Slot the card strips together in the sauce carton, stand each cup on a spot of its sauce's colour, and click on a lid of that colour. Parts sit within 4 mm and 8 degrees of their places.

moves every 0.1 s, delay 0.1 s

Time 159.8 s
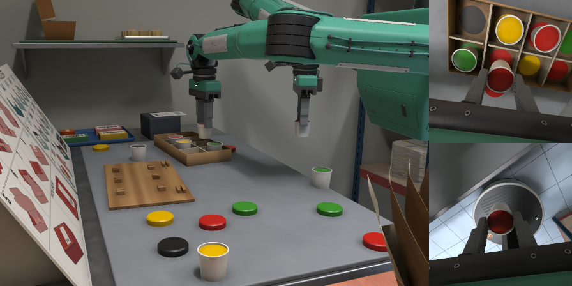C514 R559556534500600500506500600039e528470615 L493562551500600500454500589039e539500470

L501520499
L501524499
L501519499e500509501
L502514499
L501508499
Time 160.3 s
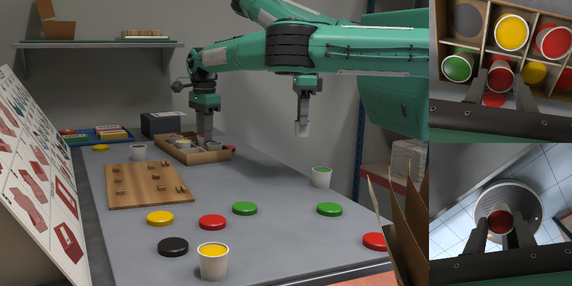C514 R559556534500600500506500600039e528470615 L493572551500600500454500589039e539505470

R501499499 L501504499
hold
hold
hold
L501500499500500500512
hold
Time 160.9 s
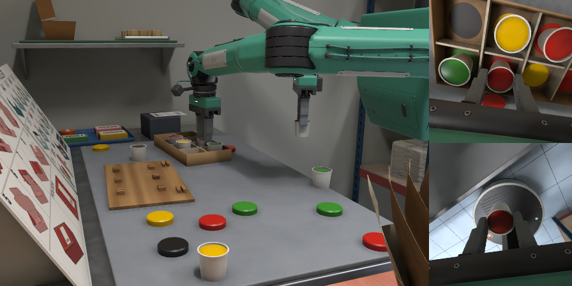C514 R559556534500600500506500600039e528470615 L493573551500600500454500589040e539506471

hold
hold
L502495500
L502488500
R495499503 L496481497500501501505
R483499510 L485476492500504502500
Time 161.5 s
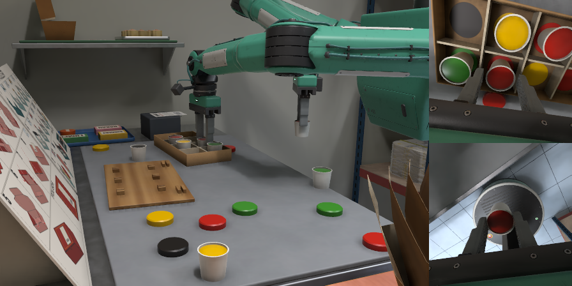C514 R559556534500600500506500600039e528470616 L493571551500600500454500589052e539504470

R469499518 L476479489499509503500
R459499523e512511541 L470486487499514505500
R454499526 L467493486499517506500
R453499526 L465496484500518507500e500499503
R453499526 L466498485500519507500
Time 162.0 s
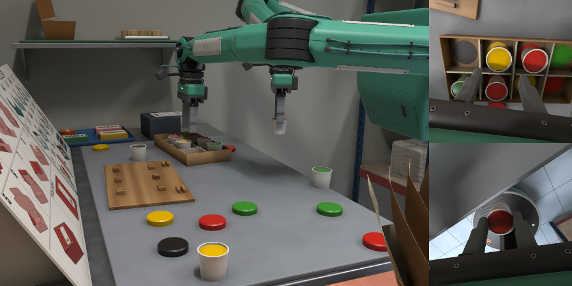C514 R540556545500600500506500600039e535476635 L478564545493600500474498597056e539502471

R452499526 L467498485499519508500
R452499527 L467499485499518508500
R453499527e509509517 L467500486499518507500
R453499526e507507513 L467501486499518507500
R452499526e504507508 L468502486499518507500
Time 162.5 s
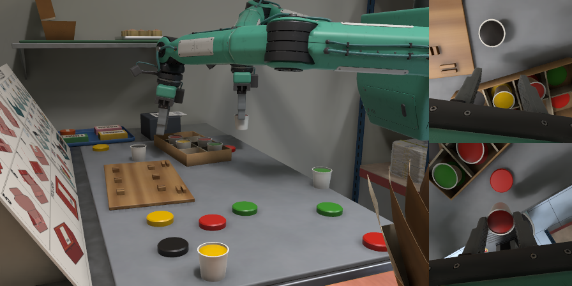C514 R517556558500600500506500600039e539481646 L462564539482598503504498600056e539504472

R452499526e502508506 L473504488500516506500
R452499526e500507503 L479506491500513505500
R453500526 L488505494500508504500
R456503525 L496501497
R462507521
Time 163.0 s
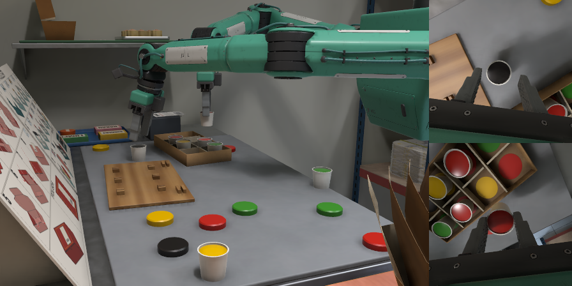C514 R489557573500600499506501600039e541485649 L448567534474596508530500596056e539508476

R472512515
R483511508
R494505503
hold
hold
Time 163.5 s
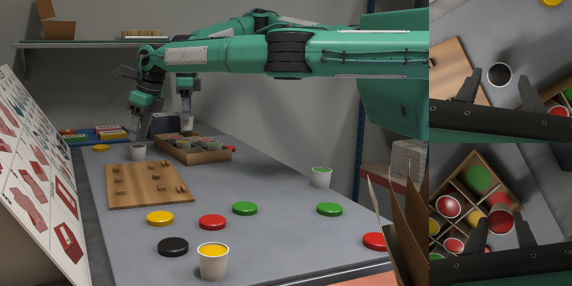C514 R478561580500600500506500600039e539488648 L448567534474596508530500596056e539508476

hold
hold
R501499498
R501498498
R501498498
hold
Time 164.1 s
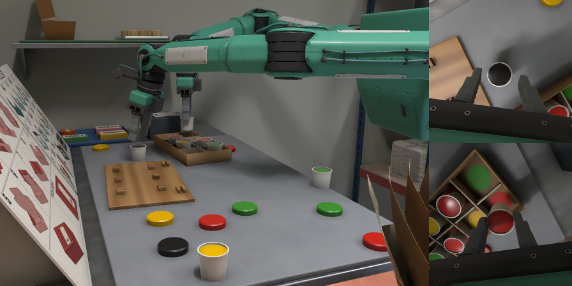C514 R478561579500600500506500600039e539488648 L448567534474596508529500596056e539508476

hold
hold
R501509499 L501506499
R501519499e495505495 L501513500
R501523500 L501516500
R501518500 L501512499
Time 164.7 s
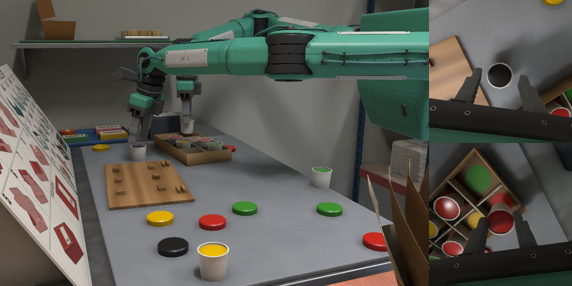C514 R478566579500600500506500600039e538490647 L448570535474596508530500596056e540511477

R502513499 L501508498
R502509499 L502505499
hold
hold
L502499499500500500481
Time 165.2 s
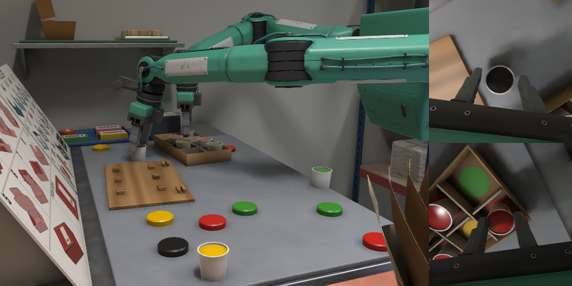C514 R478572579500600500506500600039e537492647 L448574535474596508530500596056e540512478

hold
hold
hold
hold
L502499499500500500497
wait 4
L503499499
